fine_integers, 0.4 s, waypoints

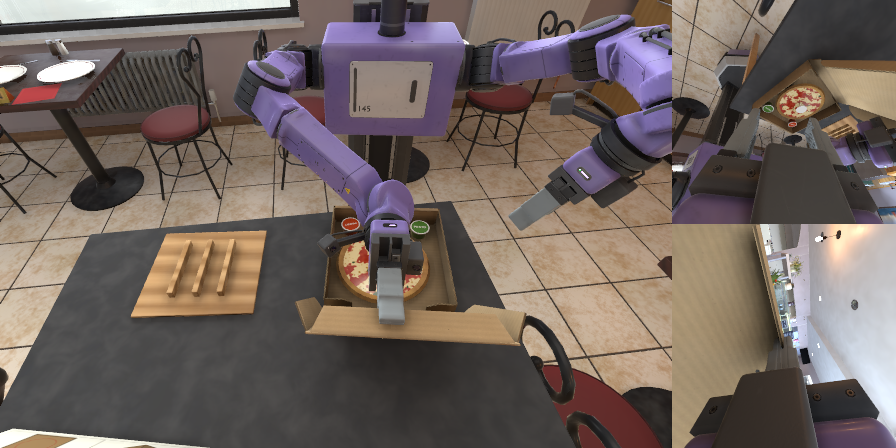R 782 -18 1087, 100 1 9, -9 0 100, 2. L 592 203 1088, -17 -34 -92, 63 -76 16, 66. Base. Camera 988 -57 1455, -69 -7 -72, -8 100 -3
78153,-1783,108705,11380,11432,12610,197,59242,20272,108800,26836,9306,-3998,6637,0,0,0

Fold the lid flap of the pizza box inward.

73552,-1735,111002,11642,11766,12451,0,59170,20237,108864,26835,9270,-3945,6637,-4,0,-3
